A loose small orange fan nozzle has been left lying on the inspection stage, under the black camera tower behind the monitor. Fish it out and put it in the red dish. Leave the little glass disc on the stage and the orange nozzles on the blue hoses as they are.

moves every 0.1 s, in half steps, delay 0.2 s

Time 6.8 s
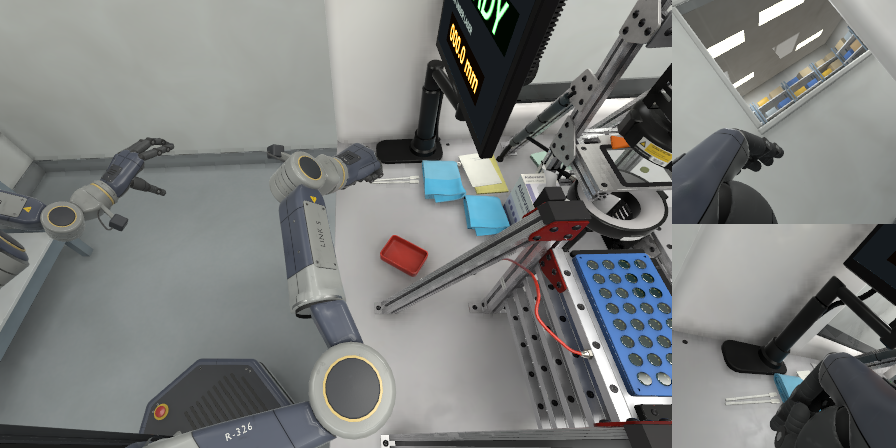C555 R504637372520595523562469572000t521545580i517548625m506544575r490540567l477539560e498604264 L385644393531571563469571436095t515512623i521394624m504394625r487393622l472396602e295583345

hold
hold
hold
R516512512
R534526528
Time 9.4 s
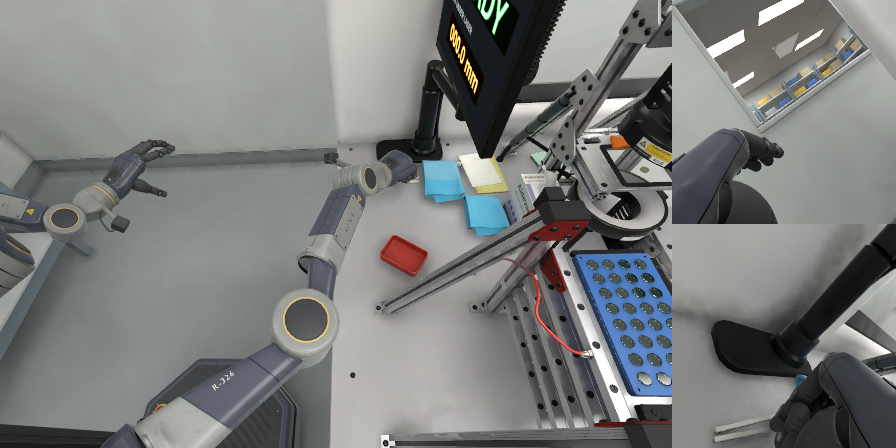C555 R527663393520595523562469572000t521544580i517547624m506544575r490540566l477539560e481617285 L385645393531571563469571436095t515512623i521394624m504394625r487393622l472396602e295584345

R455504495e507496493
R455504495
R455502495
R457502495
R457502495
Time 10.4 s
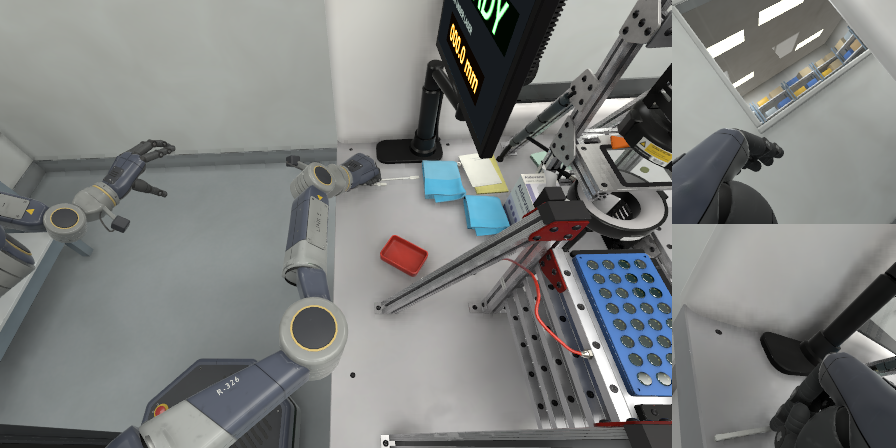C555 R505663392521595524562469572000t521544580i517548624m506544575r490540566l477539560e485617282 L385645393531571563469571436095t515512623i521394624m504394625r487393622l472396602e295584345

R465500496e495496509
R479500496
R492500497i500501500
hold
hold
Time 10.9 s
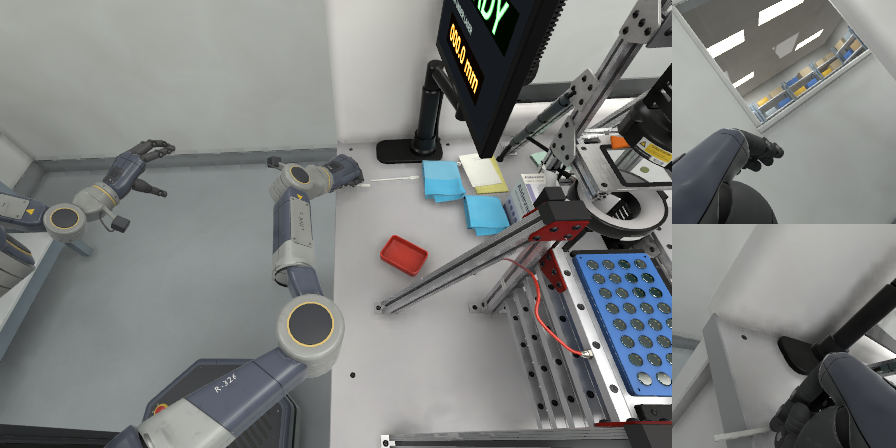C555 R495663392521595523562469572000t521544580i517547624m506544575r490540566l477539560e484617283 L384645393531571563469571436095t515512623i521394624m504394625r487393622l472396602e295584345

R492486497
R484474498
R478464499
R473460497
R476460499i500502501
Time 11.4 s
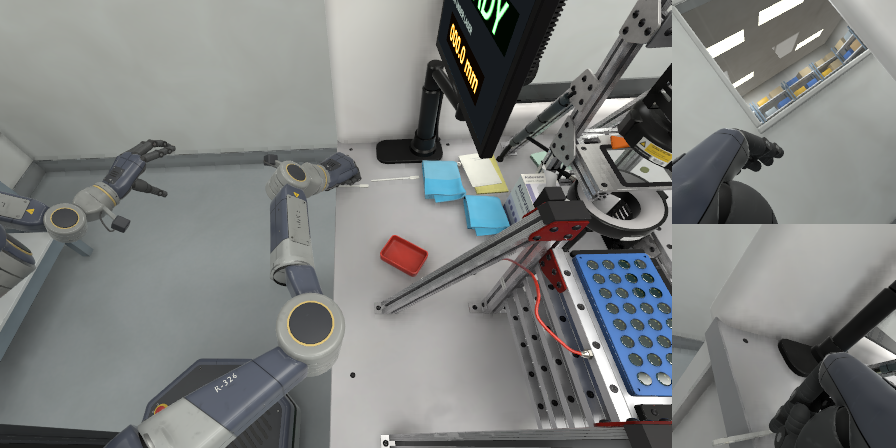C555 R493660392520595523562469572000t521544580i518546624m506544575r490540566l477539560e484616283 L385645393531571563469571436095t515512623i521394624m504394625r487393622l472396602e295584345

R478466499
R488480497
hold
hold
hold
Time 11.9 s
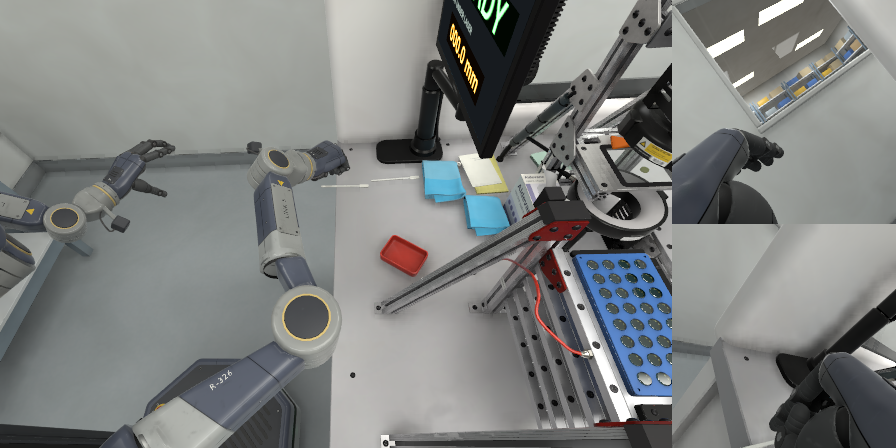C555 R487652392520595523562469572000t521544580i518548625m506544575r490540566l477539560e483612284 L384645393531571563469571436095t515512623i521394624m504394625r487393622l472396602e295584345

Rt500500502i499503501
Rt499498518i498517504
Rt497481538i497533504
Rt495458539i498543500l501500500
Rt496449523i500538496
Rt498466506i501523496
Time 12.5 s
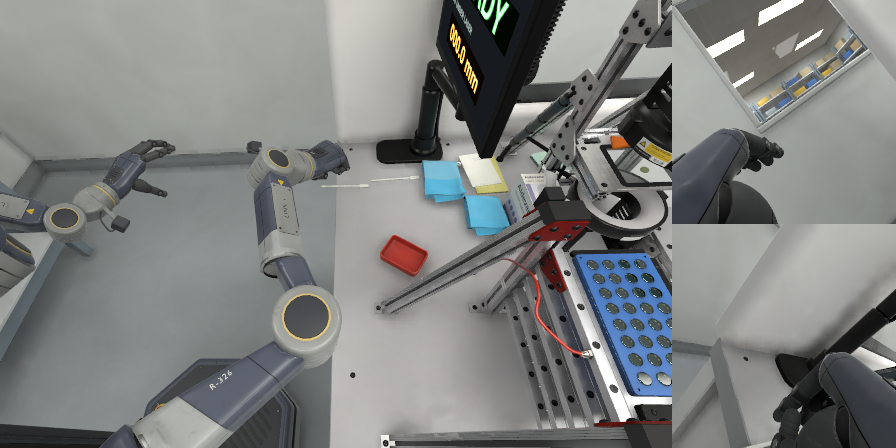C555 R488652392520595523562469572000t520541601i516565628m506544575r490540566l477539560e483612284 L385645393531571563469571436095t515512623i521394624m504394625r487393622l472396602e295584345

Rt499483499i500513497
Rt499493498i500508497
hold
hold
R496500498495498493500t500509501i500496500e493490509
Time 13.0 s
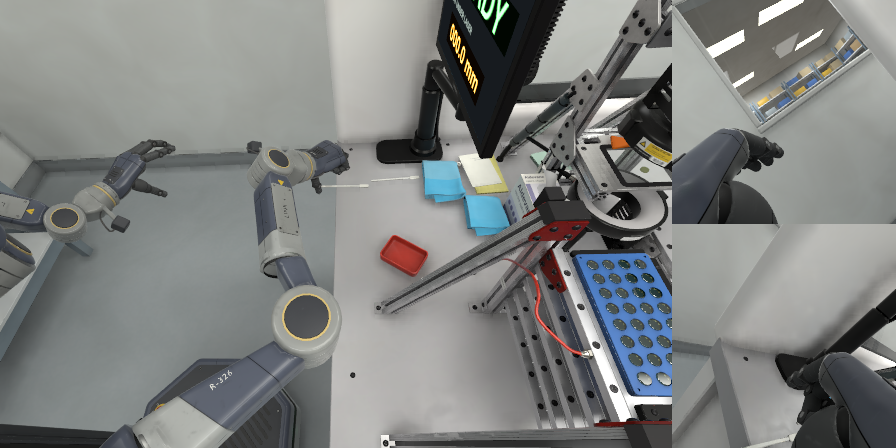C555 R488652392520595523562469572068t515490624i515602625m506544575r490540566l478539560e483612284 L385645393531571563469571436095t515512623i521394624m504394625r487393622l472396602e295584345

R490502499490496485500t500517501i500489500
R484502500487496477500t500515501
R480504500485494472500t500513500i500494499
R480504500482494470500t500514500i500491499
R482504500482494470500t500513500i500488500
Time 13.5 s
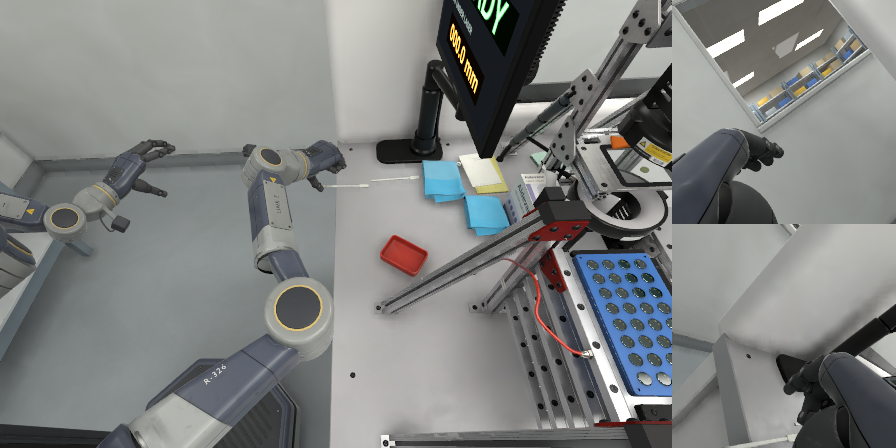C555 R486652392530594518557468575049t515503624i515590626m506544575r490540566l478539560e480610287 L385645393531571563469571436095t515512623i521394624m504394625r487393622l472396602e295584345

R480504500482494470500t500511500i500489500
R480504500482492470500t500509500i500488500e465490526
R480504498482492470500t500508500i500488500
R482506498483494472500t500508500i500489500
R482508498483494472500t501507498i501491498m500500499r500500499l501501499
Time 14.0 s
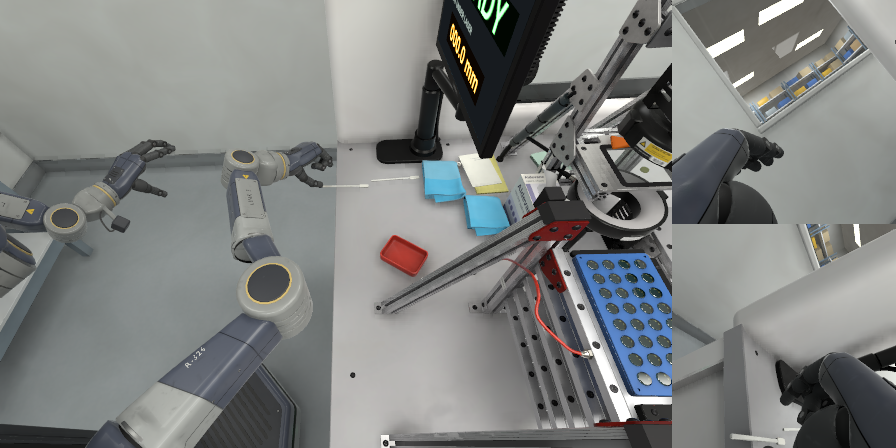C555 R481653393555583505542467584024t515521624i515576626m506544575r490540566l478539560e472608294 L385645393531571563469571436095t515512623i521394624m504394625r487393622l472396602e295584345

R482508500482494470500t500501500i499497500
R482508500482494470500t500504499i500494499
R482506498482494470500t501518495i502482494m500500498r500500498l500500498
R482506498482494470500t500502500i500497500m500500501r501500500l500499500
R482508498482492470500t501510497i502491497m500500499r500500499l500500499
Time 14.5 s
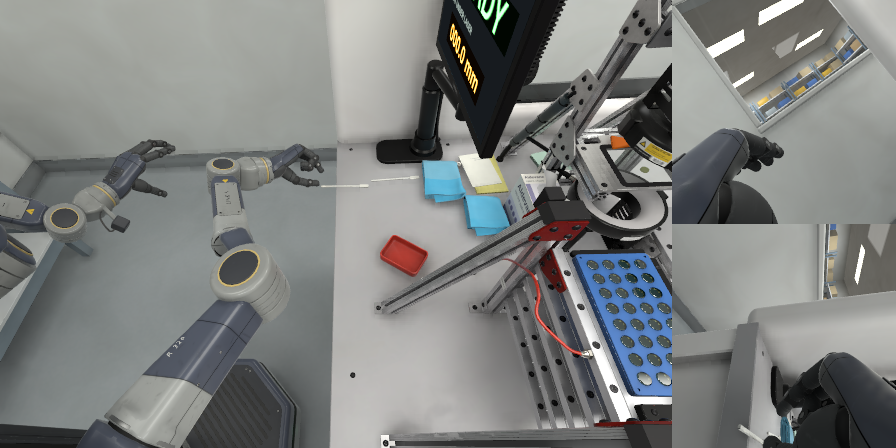C555 R477655393578562495527473592007t515531623i516561625m506543574r490540566l479540559e460610301 L384645393531571563469571436095t515512623i521394624m504394625r487393622l472396602e295584345

R482508498482492470500t499491503i498511503m500500501r500500501l500500501
R486510498482494470500m500500501e459510511
R490520497483494472500
R494526499483494472500t500498501i500502501r500500501
R498532498482492470500
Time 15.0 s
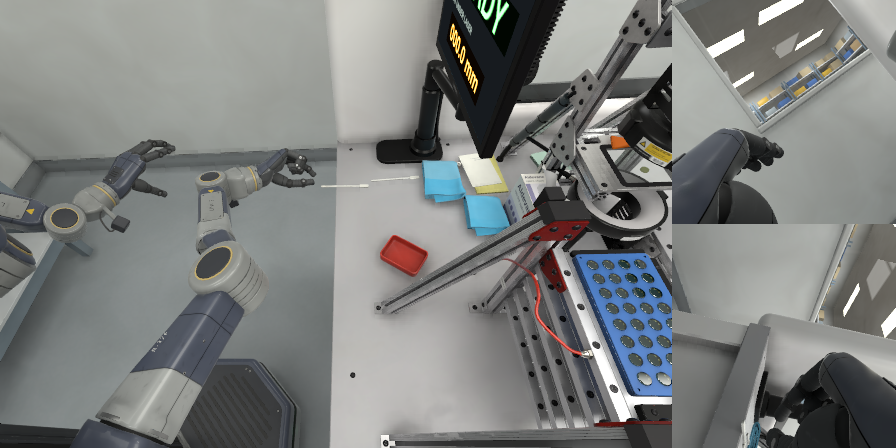C555 R473657393592539492516483597004t515533624i516561624m506543574r490540565l478539559e452613303 L385644393531571563469571436095t515512623i521394624m504394625r487393622l472396602e295584345

R500530496482492470500t500501500i500501500
R502526496485494476500i499500500
R502520496487496479500i500499500
R505512495492496487500i500499500
R512504497497498494500t500501500
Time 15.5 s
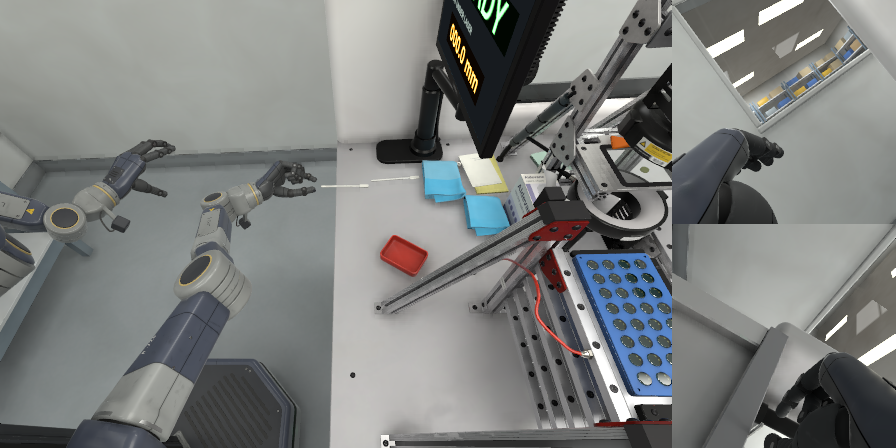C555 R473664393599512493507497600007t515531625i515563625m506543574r490540566l478539559e443622304 L385645393531571563469571436095t515512623i521394624m504394625r487393622l472396602e295584345

R518500496
R520500496500500500500t500501500
R520498496i500499500
R520498496
R514498496
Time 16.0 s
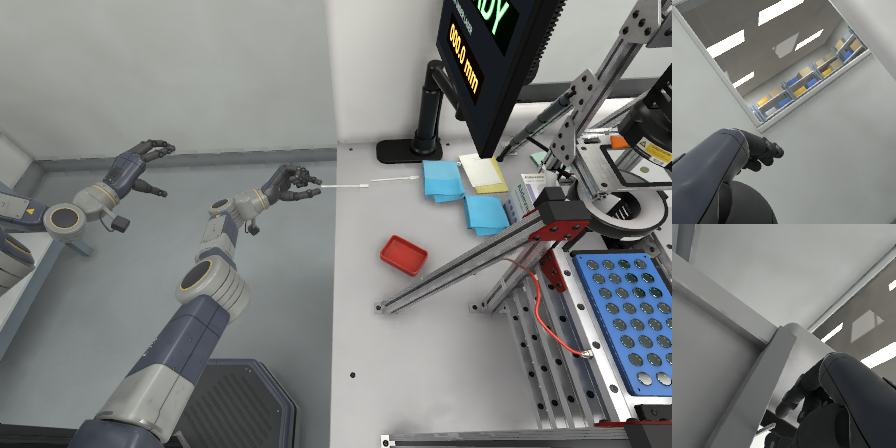C555 R476665393600505494506500600006t515532625i516562625m506543574r490540566l478539559e443624303 L385645393531571563469571436095t515512623i521394624m504394625r487393622l472396602e295584345

hold
hold
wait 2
Rt500505500i500495500
hold
Rt500505500i500495500
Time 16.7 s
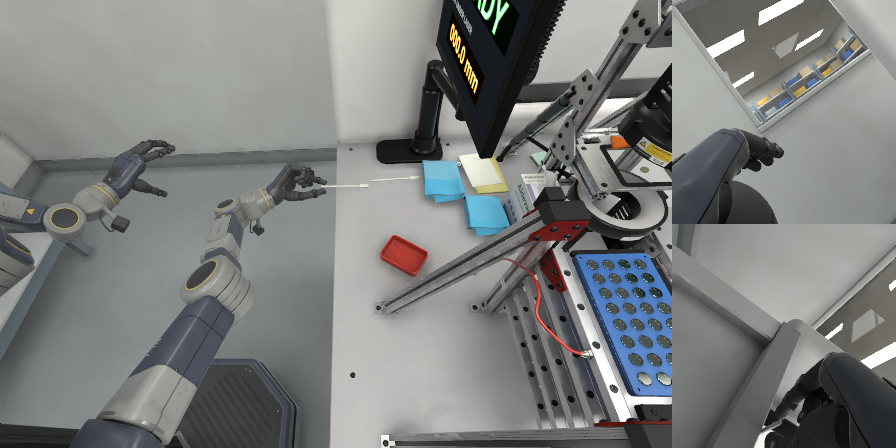C555 R479665393600505495505500600004t515533625i516560626m506543574r490540566l478539559e445624303 L385645393531571563469571436095t515512623i521394624m504394625r487393622l472396602e295584345

Rt500505500i501495500
Rt500505500i501495500
Rt500502500
Rt501505498i501495498m500500499r500500499
Rt501506497i501494497m500500497r500500497l501500497
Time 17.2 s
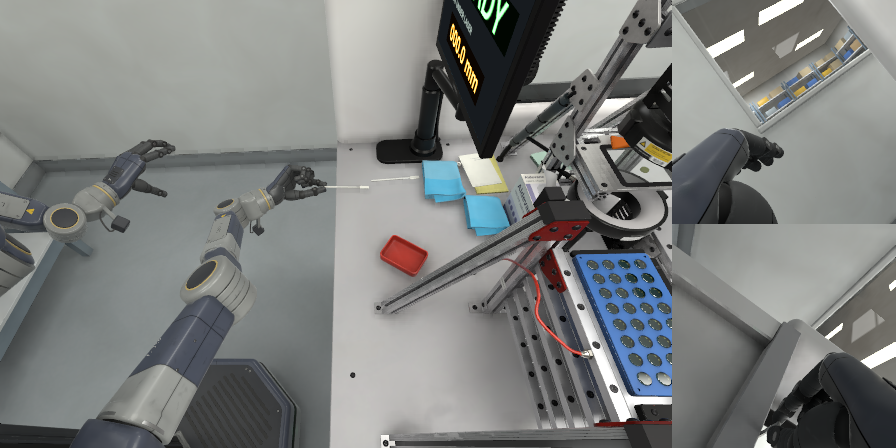C555 R479665393600505495505500600000t515538625i516555626m506543574r490540566l478539559e445624303 L385645393531571563469571436095t515512623i521394624m504394625r487393622l472396602e295584345

Rt501509497i501492497
Ri501492498m500500497r500500497
Rm500500497r500500497l500500498
Rm500500497r500500497l500501498
hold
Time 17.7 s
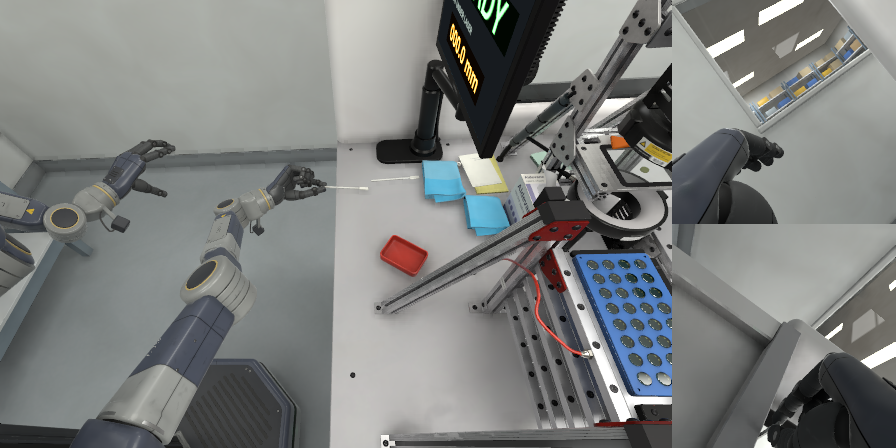C555 R479665393600505495505500600000t515539624i516554626m506543571r490540563l479539556e445624303 L385645393531571563469571436095t515512623i521394624m504394625r487393622l472396602e295584345

R500488498m500500497r500501498l500501498
R500474498
R500466496
R502466496
R502472498
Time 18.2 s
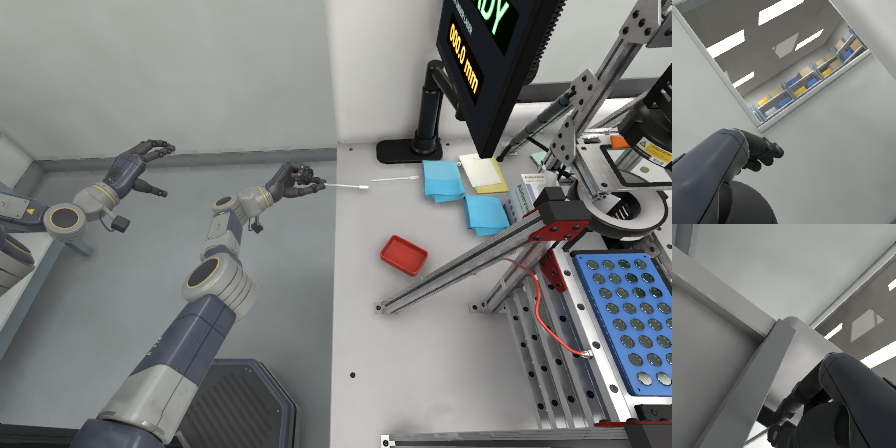C555 R479661393600505495505500600000t515539624i517554626m506544566r490541559l478541553e448621303 L385645393531571563469571436095t515512623i521394624m504394625r487393622l472396602e295584345

hold
R500496496
hold
hold
R503488494508500503500
